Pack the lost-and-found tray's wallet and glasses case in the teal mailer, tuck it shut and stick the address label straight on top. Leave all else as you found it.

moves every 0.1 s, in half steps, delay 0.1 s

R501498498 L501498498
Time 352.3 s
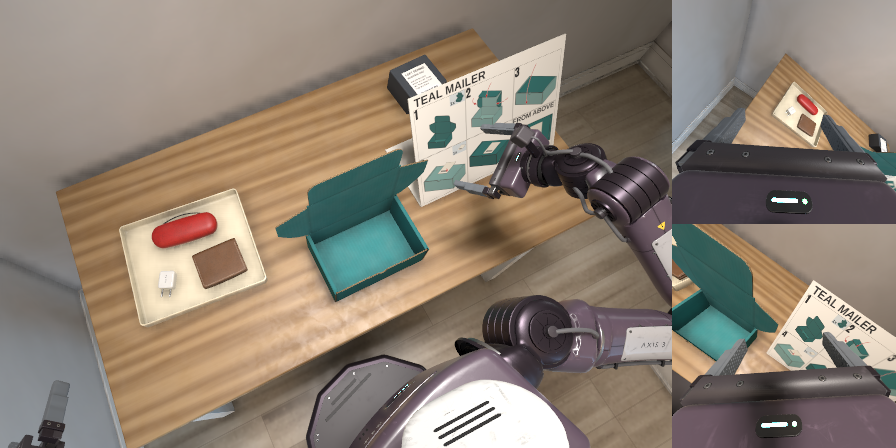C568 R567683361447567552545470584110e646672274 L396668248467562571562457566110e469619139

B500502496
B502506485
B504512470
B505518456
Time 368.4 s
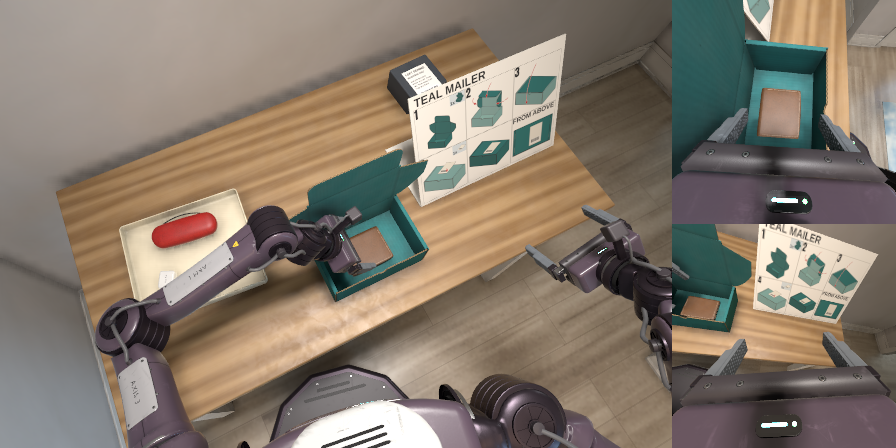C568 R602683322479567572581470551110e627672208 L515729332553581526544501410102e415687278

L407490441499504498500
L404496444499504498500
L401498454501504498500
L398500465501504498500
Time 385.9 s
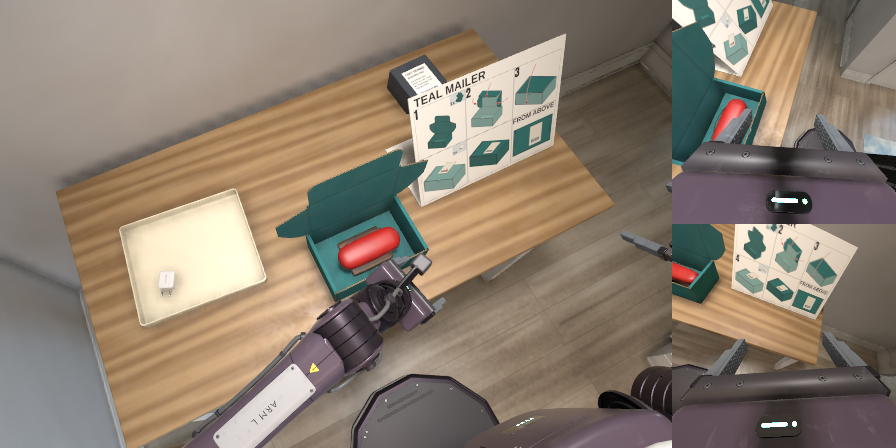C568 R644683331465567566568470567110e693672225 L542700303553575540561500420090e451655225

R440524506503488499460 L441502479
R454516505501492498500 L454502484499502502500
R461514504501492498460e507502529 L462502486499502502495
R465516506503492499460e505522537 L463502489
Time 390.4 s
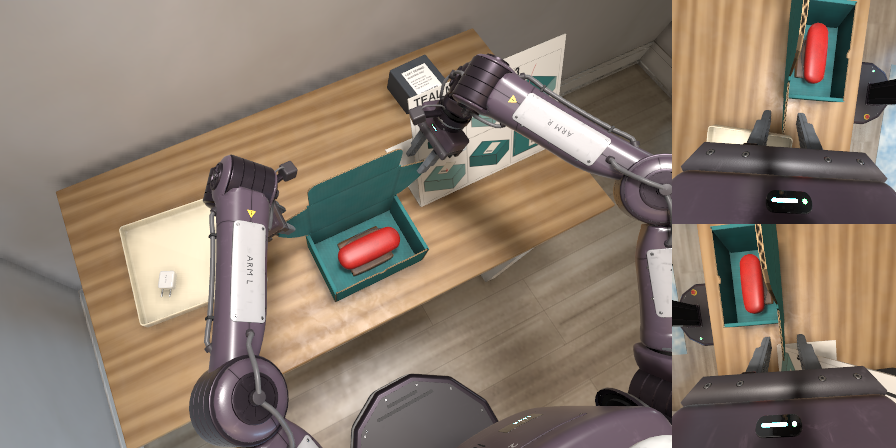C568 R545707370469594485457500590036e613634316 L477706337531594515543500410036e473636250

R495520493 L510522499
R500506496 L504506497
hold
hold
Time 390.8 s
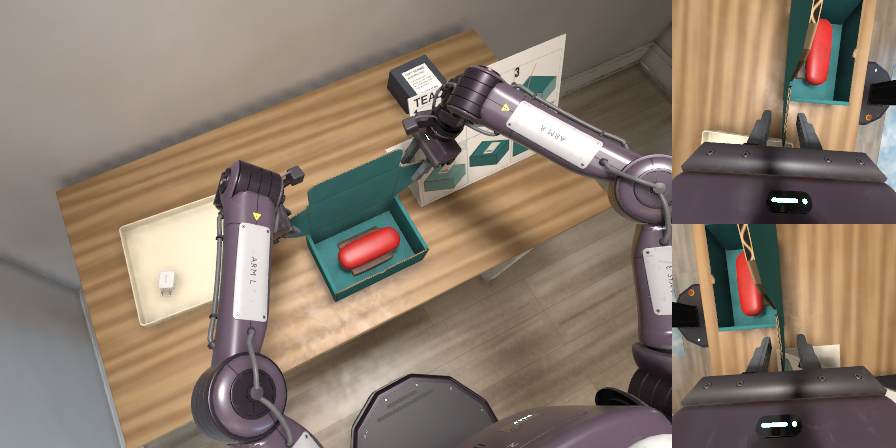C568 R543712369469594485457500590036e613637317 L479712337531594515543500410036e473638251

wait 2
R500498496 L502498496
L501496494
R503496495
hold
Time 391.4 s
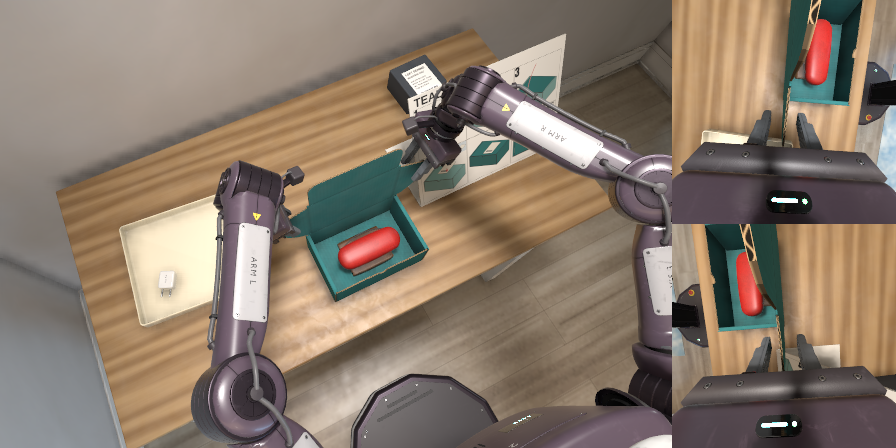C568 R543712369469594485457500590036e613637317 L479711337531594515543500410036e473638251

R502498496
hold
R502500496500500500495 L502500496500500500495
L502500496
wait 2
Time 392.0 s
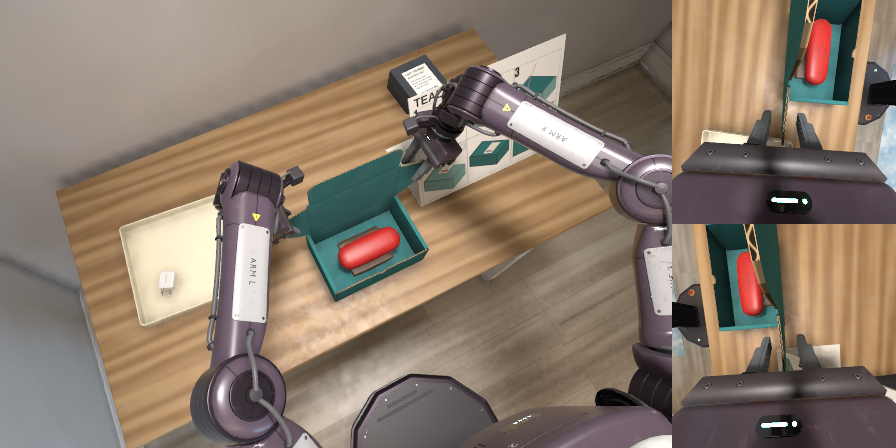C568 R543711369469594485457500590036e613637317 L479711337531594515543500410035e473638251

L502498496500500500495
R502498496500500500495
L502500496500500500495
R499498497500500500495
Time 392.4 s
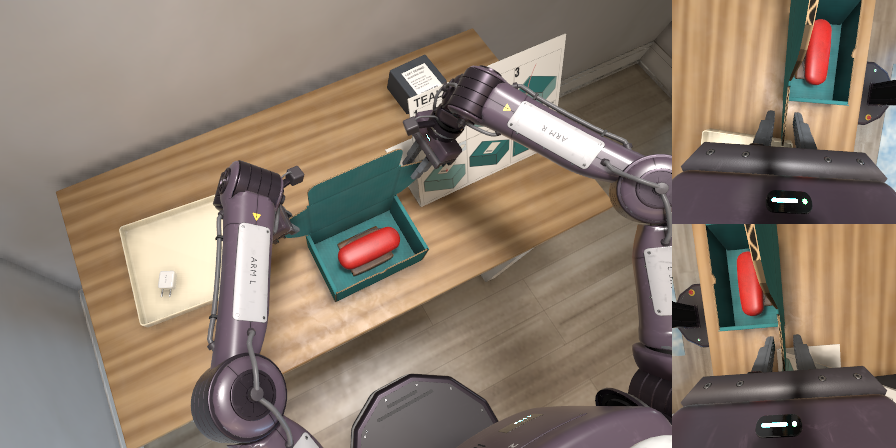C568 R543711369469594485457500590026e613637317 L479711337531594514543500410026e473638251

L500500496502500501495
R502500496500500500495
L502498496500500500495
R503500495500500500495
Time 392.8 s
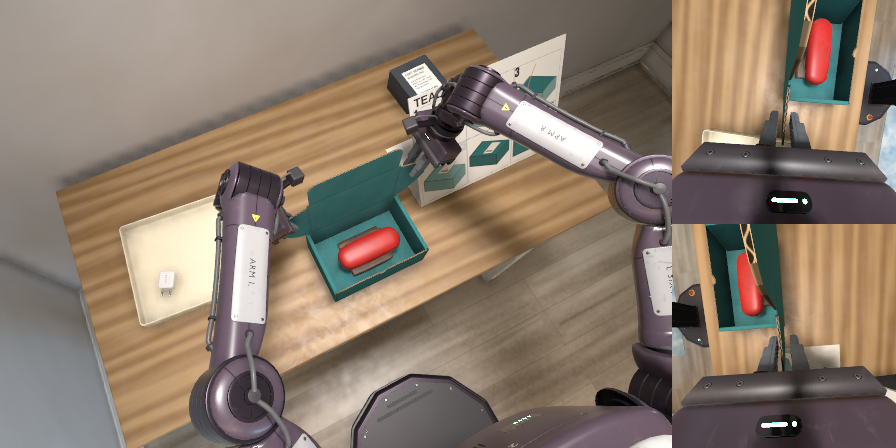C568 R543711369469594485457500590016e613637317 L479711337530594515543500410016e472638250

L502498496500500500497
R502498496500500500497
L500498496500500500497
R500498496502500501497
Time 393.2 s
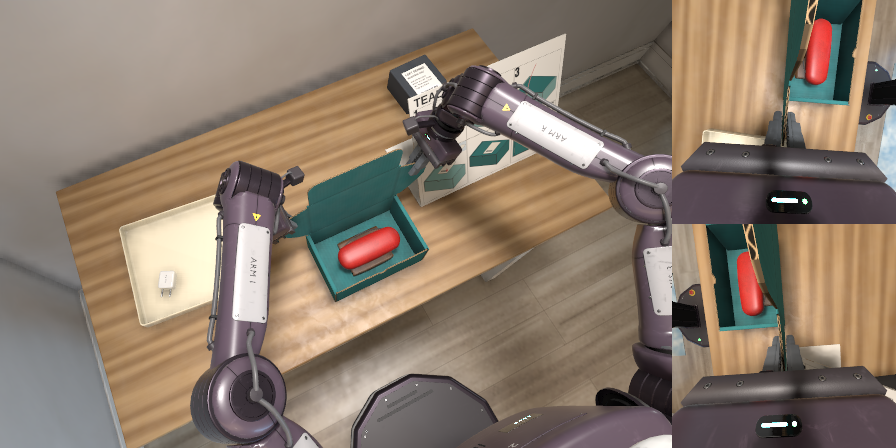C568 R543711369469594485457500590007e613637317 L479711337530594515543500410007e473638250

L502500496
R502500496500500500500
hold
R501500498500500500497
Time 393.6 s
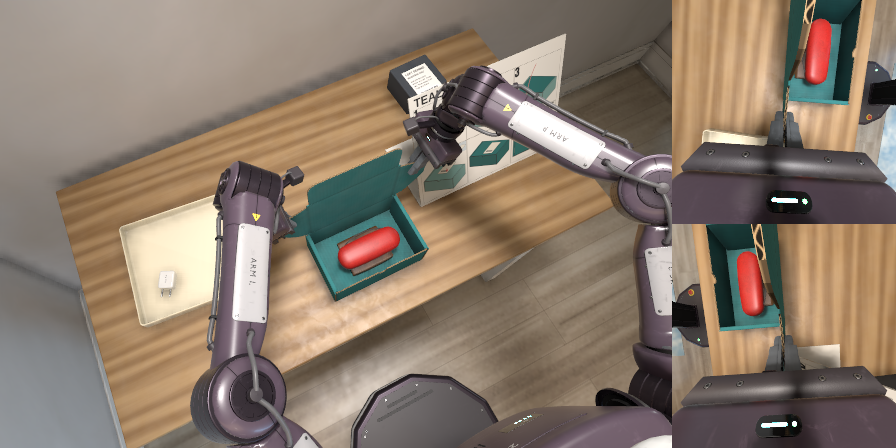C568 R543711369469594485456500590002e613637317 L479711337531594515543500410002e473638251

hold
hold
R502500496500500500504
R503500495500506500500 L503500495500494500500
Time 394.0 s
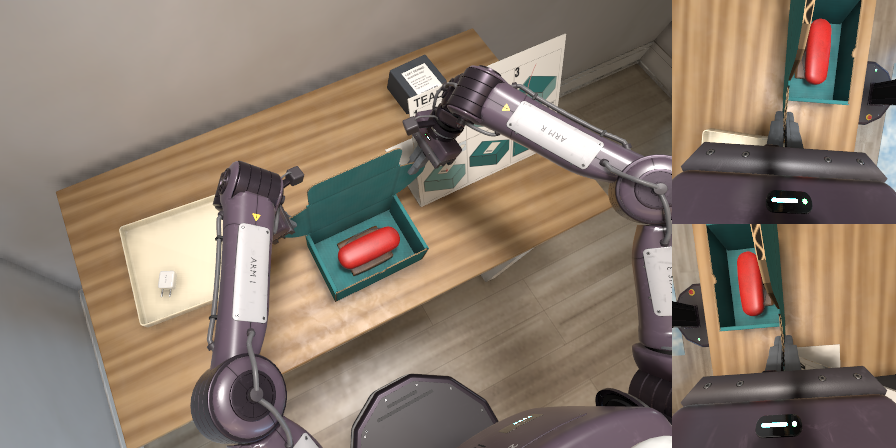C568 R543711369469594485456500590002e613637317 L479711337531594515543500410002e473638251

R502500492500518500500 L507500492500484500500
R502500488500528500500 L508500489500474500500
R503500486500532500500 L510500490501468498500
R501500485500536500500 L510500490501464498500
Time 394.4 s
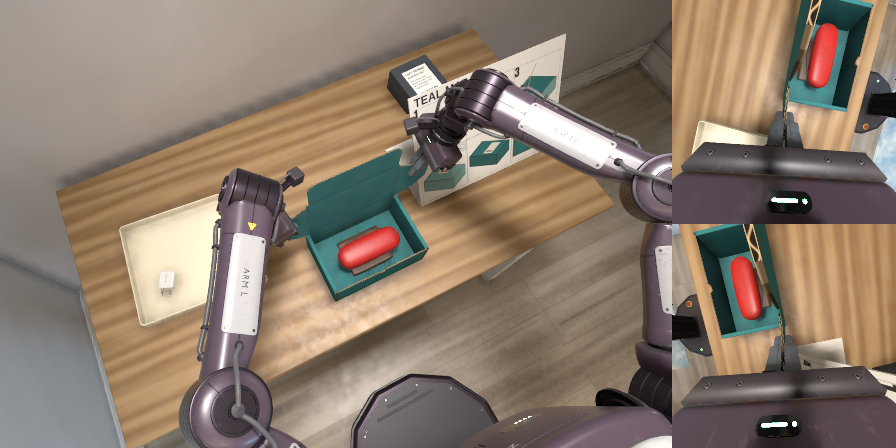C568 R544711367468594490470500595002e618637318 L479711336528594519556500417002e469639247

R501500485500536500500 L510500490501464498500
R500500484500536500500 L512500491501464498500
R499498486500536500500 L511498492501462498500
R499498486500536500500 L511498492501462498500
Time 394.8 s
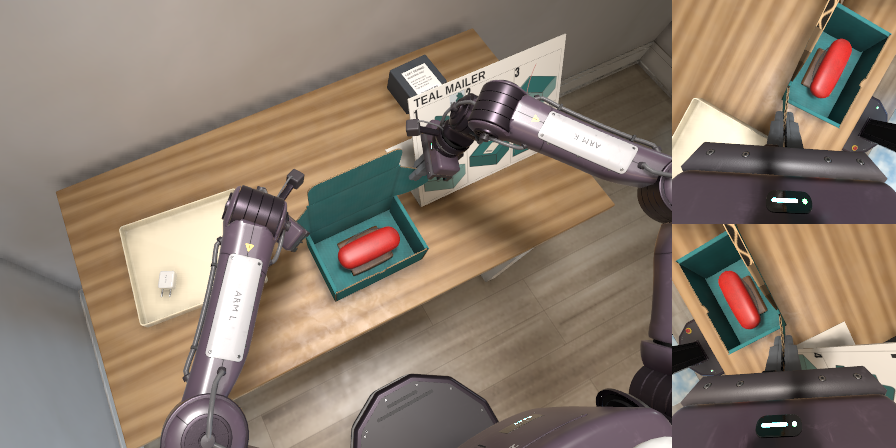C568 R544711365466594500497499600002e627639319 L481711334522594526576500435002e463641241

R497498485500536500500 L513498493501464498500
R497498485498536499500 L513498493500464500500
R497498485498536499500 L513498493500464500500
R497500485500536500500 L513500493501464498500
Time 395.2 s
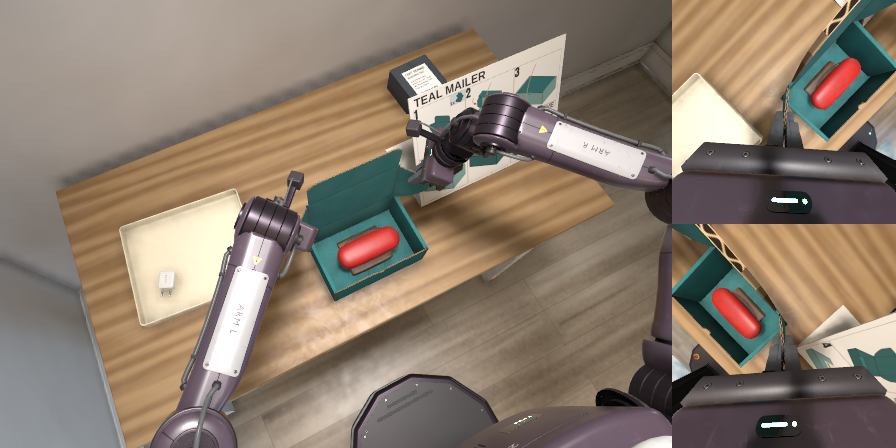C568 R544711363467594509525500597002e631641319 L483711333513594531591501459002e460642238

R497500485500536500500 L514498496501464498500e505498507
R494498485500536500500 L514498496500462500500
R493498487500536500500 L513498498500464500500
R493500487500536500500 L513500498500464500500
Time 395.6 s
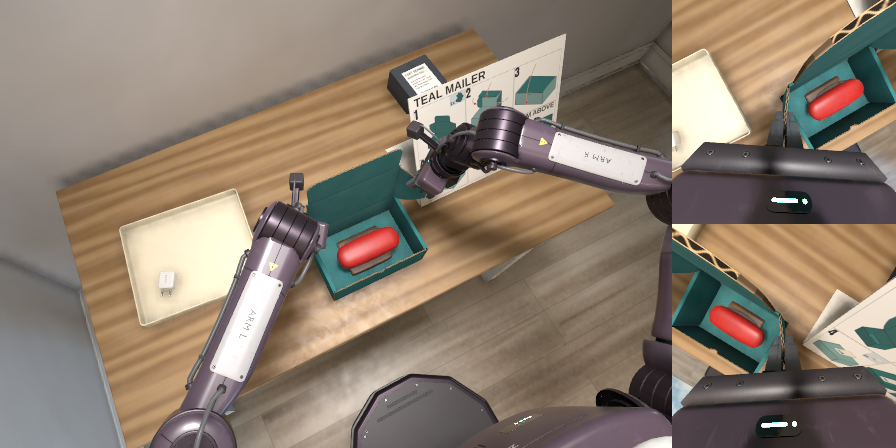C568 R543711360471594518550499586002e632641319 L486711332504594534599500486002e460642237

R493500487500536500500 L513498498500464500500
R493500487500536500500 L514500496500464500500e515496519
R492500486500536500500 L514500496501464498500e518484517
R492500486502536501500e471488498 L514500496503464499500e523476517
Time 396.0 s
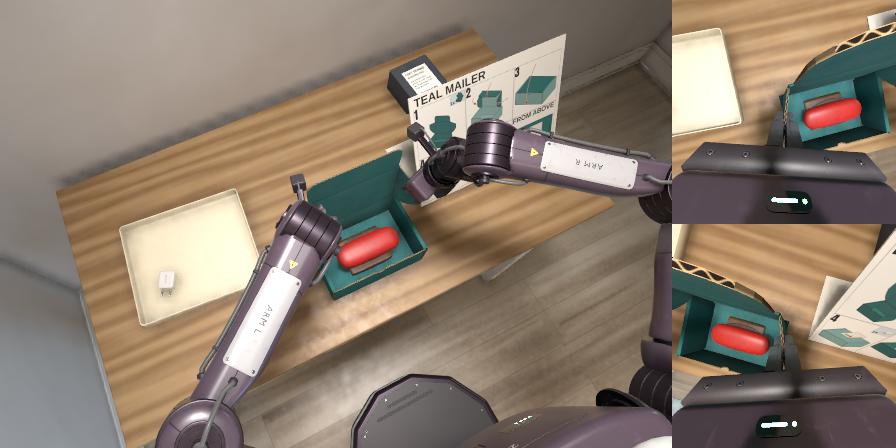C568 R541711358476594526572500569002e629641319 L488711332495594535599500514002e462642240

R492500485504536502500e471478495 L514500496504464502500e524476518
R494502485505536503500e473482495 L512502495506464501500e522484519
R494502485508534507500e478494499 L513502493508466502500
R498506483511532508500e486502501 L515504490513468505500
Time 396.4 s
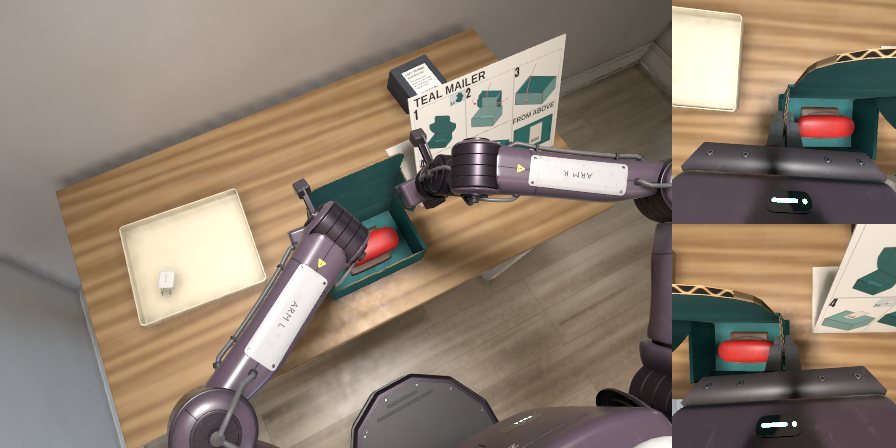C568 R540712356482592534588500547002e625638318 L491712332485592536592500540002e466637243

R500510479517528511500 L515508485519472506500
R506514476525520513500 L515514481526480510500
R509518475528512515500 L514516478530488512500
R512520474531506515500 L513518475531496515500
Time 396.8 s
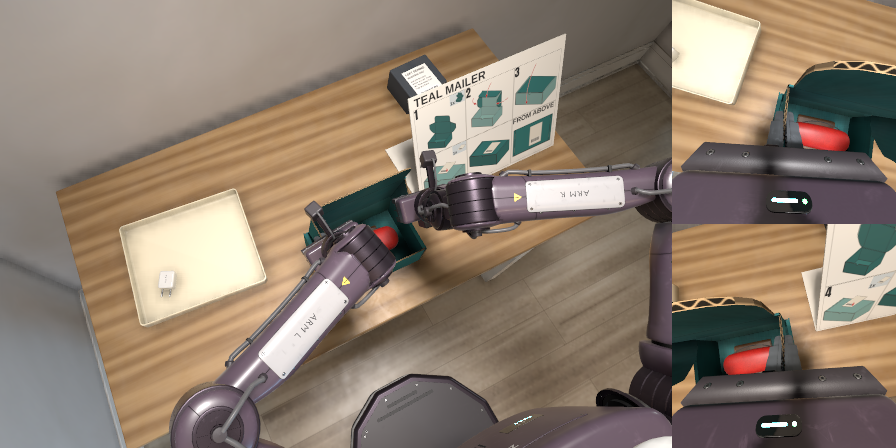C568 R540714351480581554595504530002e625639319 L494715328470582550583496556002e466637243

R513522475531502515500 L511520476531500515500
R514524478532498513500 L510522478530502516500
R513526480533496511500 L508522477529502518500
R513528480533494511500 L507524479529504518500
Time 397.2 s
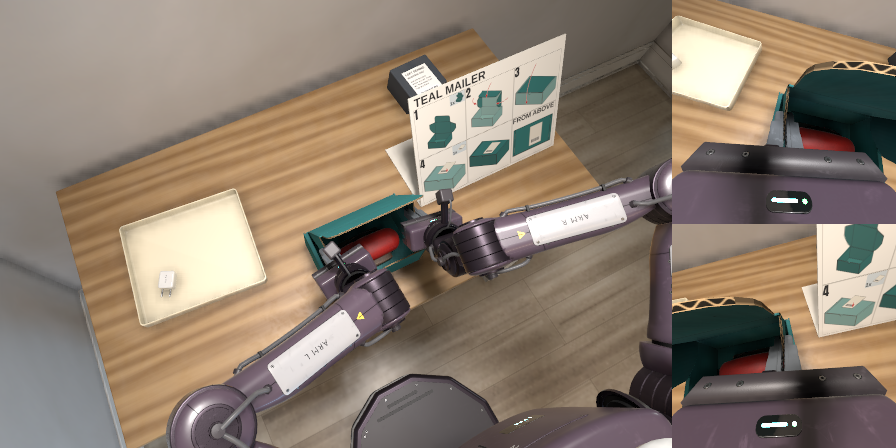C568 R542718347472566570595506532002e626641319 L496719324463566566584493554002e465640243

R514528483533494511500 L506524481528506520500
R513526484529494509500 L505522482524506518500e511536526
R510522485524496506500 L504518484520504513500
R508514489516498504500 L504510489513502509500
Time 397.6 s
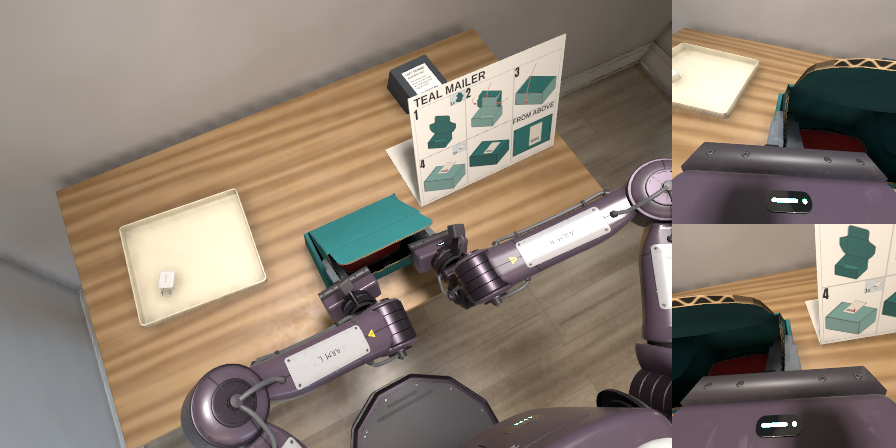C568 R544724344464545581592506538002e623647321 L498724321459545579587494549002e467646248

hold
L502498496
L502498496500500500500
hold
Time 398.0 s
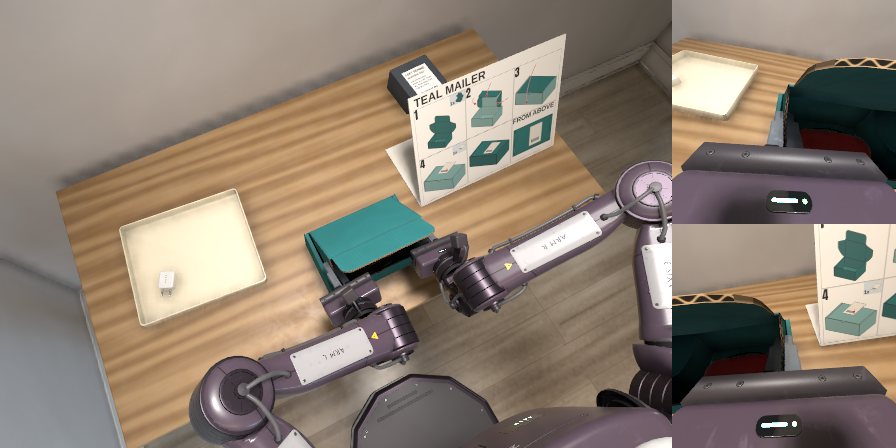C568 R545725343462541583592505539002e622650322 L498725320458541581588495547002e468650250

hold
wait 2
R502502496500500500534
hold
hold
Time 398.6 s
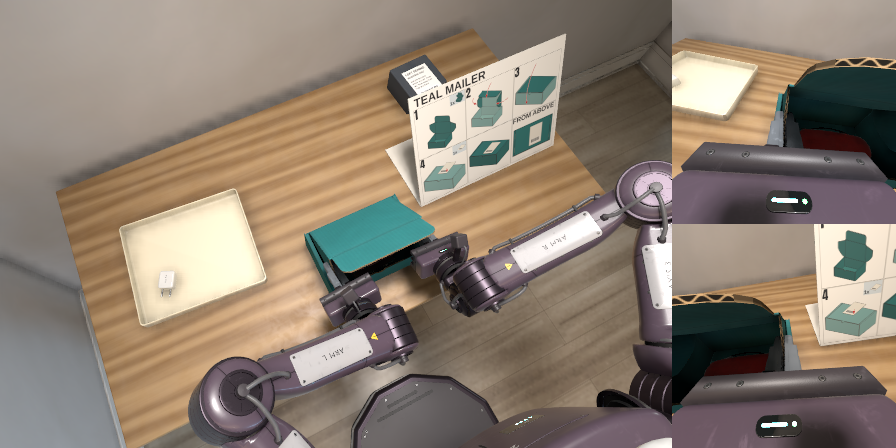C568 R545725343462540583592505539002e622649321 L498725320459540582588495547002e468650250

hold
hold
hold
hold
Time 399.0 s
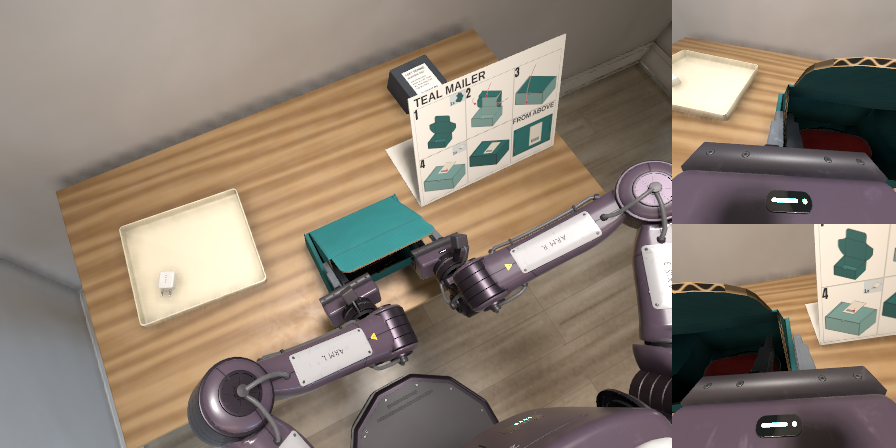C568 R545725343462541583592505539034e622650321 L498725320459541581588495547002e468649250

hold
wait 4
R499496497
hold
hold
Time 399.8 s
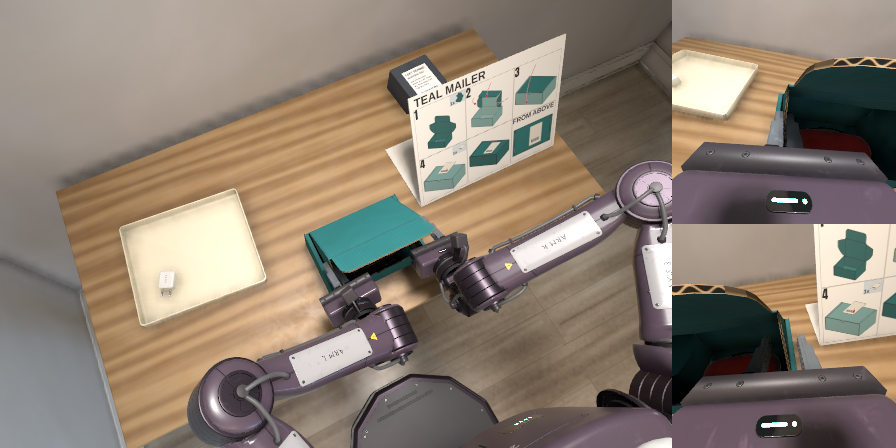C568 R545725343462541583592505539036e622649321 L498725320459541581588495547002e468649250

hold
R502496488
R506492481
R507490479e513546509
R504490475500500500500e518564505
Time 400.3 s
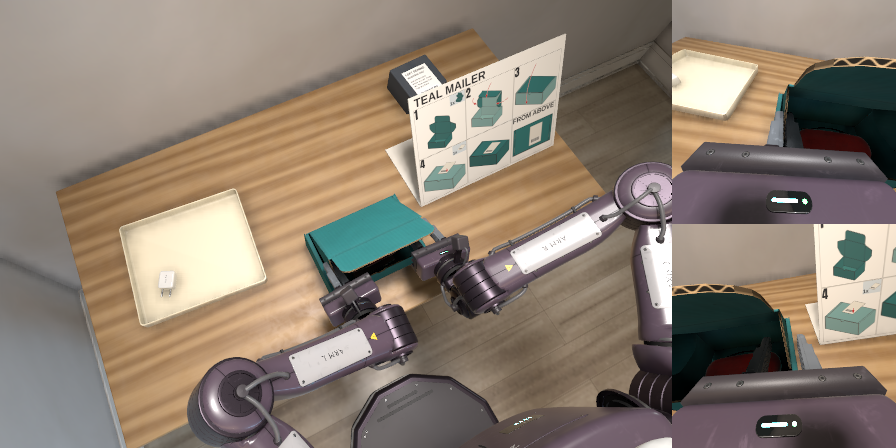C568 R546725341462541583592505539036e623652322 L498725320459541581588495547002e468649250

R498492470497498501500e541600500
R508490477499500502500e568618487
R526484485494502503500e571562486
R528480479485498507500e566474488
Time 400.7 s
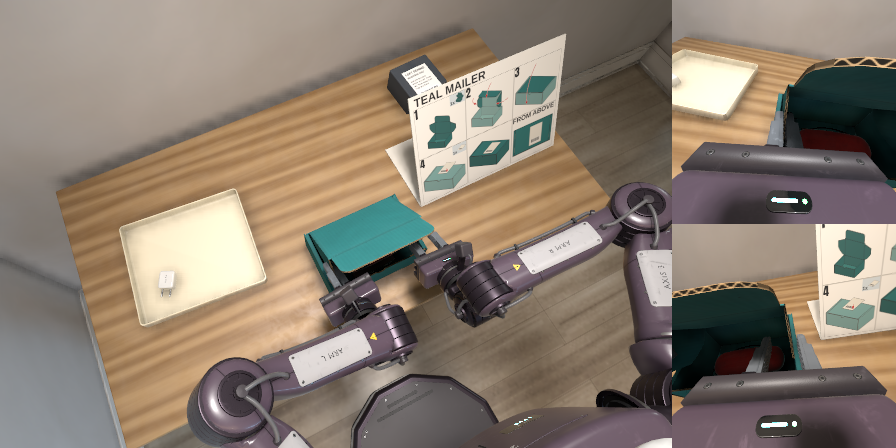C568 R546723337462542582592506540036e632673321 L498725320459541581588495547002e468649250

R518484480478496511500e567414491
R512490491474494513500e580410478
R510490499472494514500e583438468
R511490501469492515500e587472457
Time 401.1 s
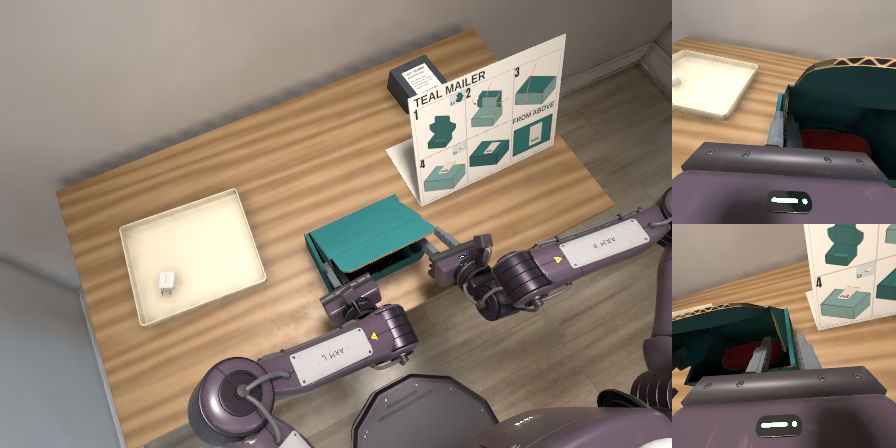C568 R552720335457551575590518539036e648662318 L498725320459541581588495547002e468649250

R511490501466492516500
R511492501465492518500
R511490501468492517500
R512490502468494517500
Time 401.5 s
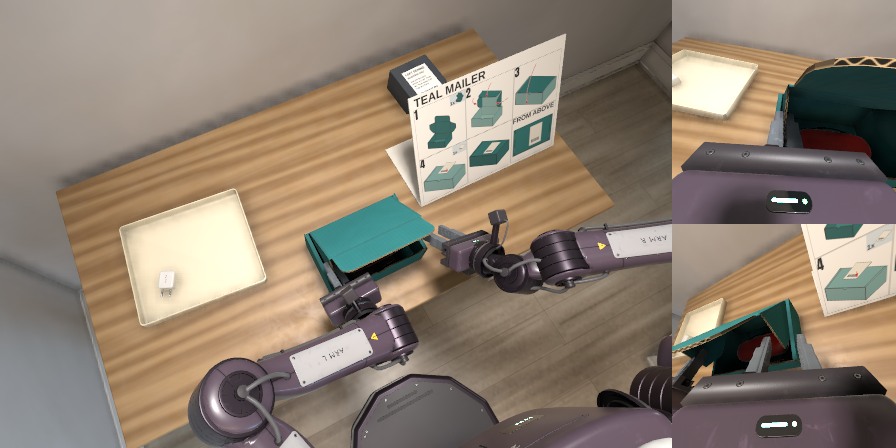C568 R554719336447562558585538537036e665659309 L498725320459541581588495547002e468649250

R512490502466494516500
R511490501467492514500
R509490500469494515500
R507490499468494517500
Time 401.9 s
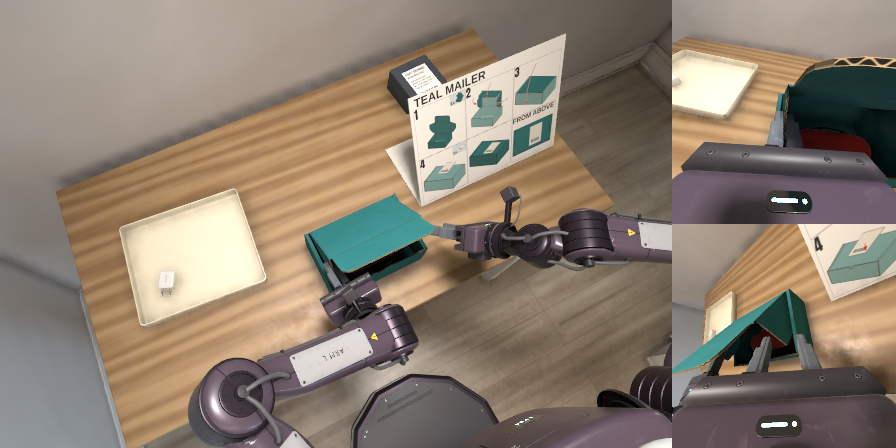C568 R557717337437567539578556529036e675660301 L498725320459541581588495547002e468649250

R505490498466494516500
R505488496467492514500
R503486495467492514500
R500486496468494517500
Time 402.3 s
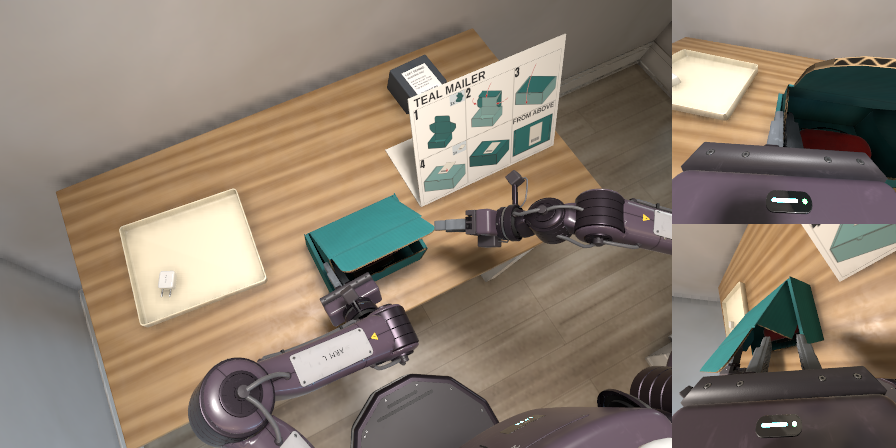C568 R558715337428566519569570517036e679661297 L498725320459541581588495547002e468649250

R498486495468494517500
R498486492469494515500
R496486491467494514500
R493486492466494516500 L499498497
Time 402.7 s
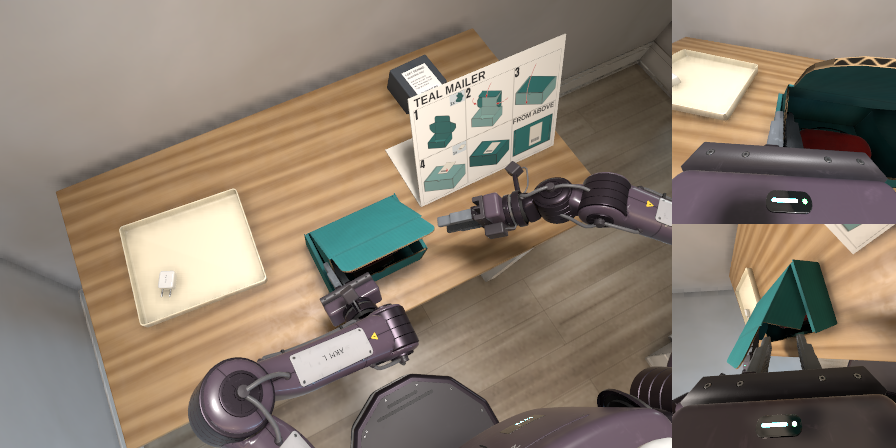C568 R558712336419559501559581501036e679662296 L498725320459541581588495547002e468649250

R493484492468492517500
R493484492469492515500
R493482492469494515500
R493482492469494515500
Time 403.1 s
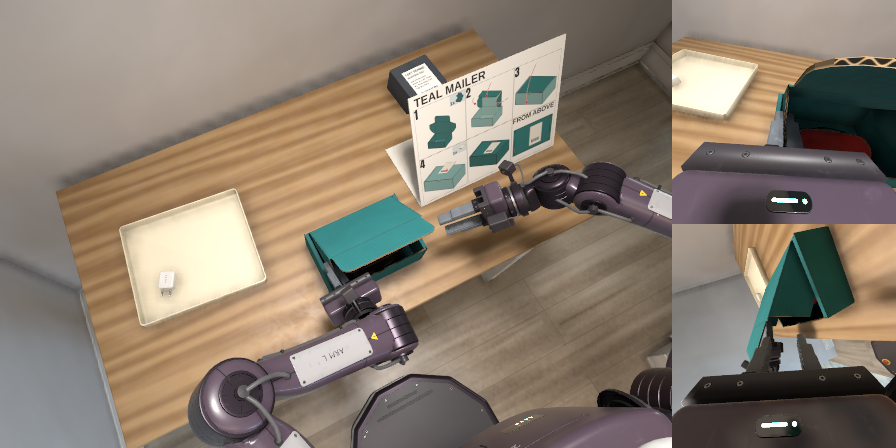C568 R557709335414547483550585483036e678663298 L498725320459541581588495547002e468649250

R493482492468494517500e486500513
R492484493466494516500e482504515
R492482493469494515500
R495482493469494515500
